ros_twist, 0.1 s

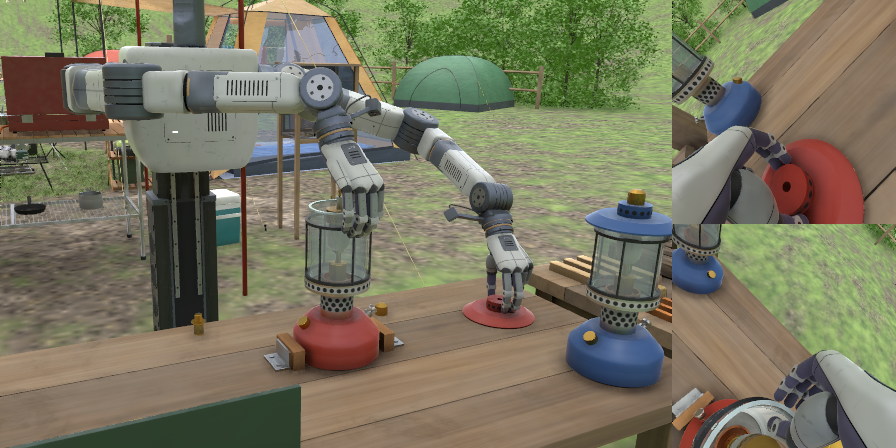R 641 133 251, -18 1 -98, 95 24 -18, 17, tips 15 31 124, 21 63 125, 4 63 125, -12 64 122, -28 66 109. L 566 515 33, 0 0 -100, -98 19 0, 58, tips 15 -8 124, 24 -80 125, 7 -81 126, -10 -42 57, -22 -41 52. Base. Camera 1548 -340 524, -87 42 -26, 43 90 2

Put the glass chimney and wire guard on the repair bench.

right_twist: {linear: {x: 0.000, y: -0.002, z: -0.006}, angular: {x: 0.00, y: 0.00, z: 0.00}}
right_gripper: {position: 0.017}
right_thumb: {thumb_x: 0.000, thumb_y: 0.000, thumb_z: 0.000}
right_index: {index_x: 0.000, index_y: 0.000, index_z: 0.000}
right_middle: {middle_x: 0.000, middle_y: 0.000, middle_z: 0.000}
right_ring: {ring_x: 0.000, ring_y: 0.000, ring_z: 0.000}
right_little: {little_x: 0.000, little_y: 0.000, little_z: 0.000}
left_twist: {linear: {x: -0.002, y: -0.001, z: 0.105}, angular: {x: 0.00, y: 0.00, z: 0.00}}
left_gripper: {position: 0.068}
left_thumb: {thumb_x: 0.000, thumb_y: 0.000, thumb_z: 0.000}
left_index: {index_x: 0.000, index_y: 0.000, index_z: 0.000}
left_middle: {middle_x: 0.000, middle_y: 0.012, middle_z: 0.002}
left_ring: {ring_x: 0.000, ring_y: 0.001, ring_z: 0.038}
left_little: {little_x: 0.009, little_y: 0.011, little_z: 0.037}
cmd_vel: {linear: {x: 0.000, y: 0.000}, angular: {z: 0.00}}
